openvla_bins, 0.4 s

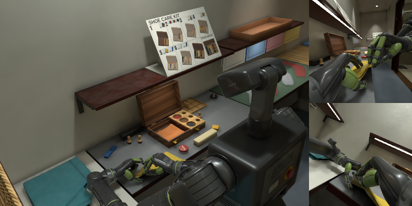R -34 293 1207, -64 51 57, -60 -80 5, 0, tips 14 37 125, 25 45 124, 7 49 126, -10 43 56, -22 42 51. L -49 317 1262, 84 43 33, -28 87 -42, 46, tips 15 -17 124, 24 -77 125, 6 -77 125, -10 -40 66, -22 -39 60. Base. Camera 913, -6 -87 -48

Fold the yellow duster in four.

128 128 128 128 128 128 0 128 128 128 128 128 128 128 128 128 128 128 128 128 128 128 131 127 130 128 128 128 122 128 128 128 128 128 128 128 128 128 128 128 128 128 128 128 128 128 128
